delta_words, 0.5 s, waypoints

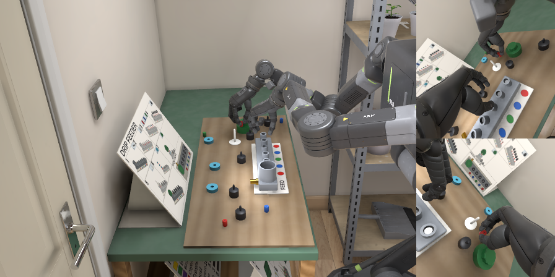R 78 760 1488, -1 100 1, -96 -1 -28, 5, tips 16 34 124, 24 53 125, 6 56 125, -10 43 56, -22 42 51. L 149 725 1341, 0 100 0, 85 0 -52, 36, tips 14 -21 125, 24 -72 125, 6 -73 126, -10 -40 62, -22 -40 56. Base. Camera 843, -3 49 87, 100 7 0

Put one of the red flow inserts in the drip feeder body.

R right 71 up 21 near 82 tipnear 1 ccw 5 tipright 1 close 5t501514496i498494498m500492497r500500500l500500500 L left 48 down 1 near 115 ccw 4 open 2t500501500i500499500m500500500r500499504l500500502 B500500500
